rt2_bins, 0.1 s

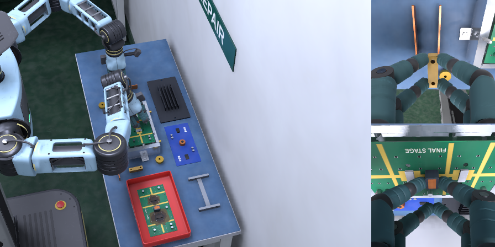R 483 -8 870, 37 1 -93, -1 100 0, 10, tips 19 -14 130, 19 12 131, -19 6 128, -19 -6 128. L 433 171 900, 0 0 -100, 1 -100 0, 7, tips 19 11 131, 19 -12 131, -19 -11 131, -19 12 130. Base. Camera 254 -1244 2349, 19 61 -77, 96 -26 3

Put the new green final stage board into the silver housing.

0 128 128 126 128 128 127 255 128 128 128 128 128 128 128 128 128 128 128 128 128 128 128 128 128 128 255 128 128 128 128 128 128 128 128 128 128 128 128 128 128 128
